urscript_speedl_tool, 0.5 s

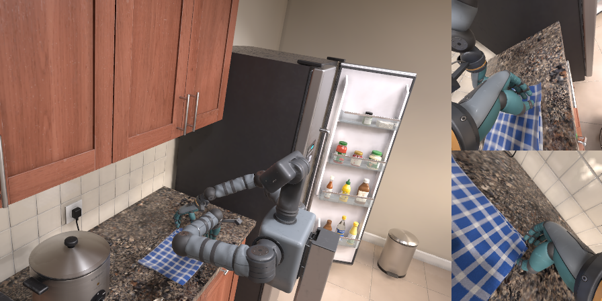R -72 947 1404, 0 100 0, -99 0 14, 47, tips 15 16 124, 21 78 125, 4 78 125, -13 79 122, -28 80 109. L 71 914 1282, 0 100 4, 3 4 -100, 9, tips 15 -35 125, 21 -59 125, 4 -59 126, -13 -59 122, -28 -61 109. Camera 1886, 5 35 94, 99 -14 0

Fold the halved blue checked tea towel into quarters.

speedl(in_tool([0.002, 0.004, 0.020, 0.04, 0.00, 0.00]), a=5) # right
rq_move(129) # right
set_thumb([0.000, 0.000, 0.000]) # right
set_index([0.000, 0.000, 0.000]) # right
set_middle([0.000, 0.000, 0.000]) # right
set_ring([0.000, 0.000, 0.000]) # right
set_little([0.000, 0.000, 0.000]) # right
speedl(in_tool([-0.086, 0.101, -0.056, 0.01, -0.01, -0.07]), a=5) # left
rq_move(232) # left
set_thumb([0.000, 0.000, 0.000]) # left
set_index([0.000, 0.000, 0.000]) # left
set_middle([0.000, 0.000, 0.000]) # left
set_ring([0.000, 0.000, 0.000]) # left
set_little([0.000, 0.000, 0.000]) # left
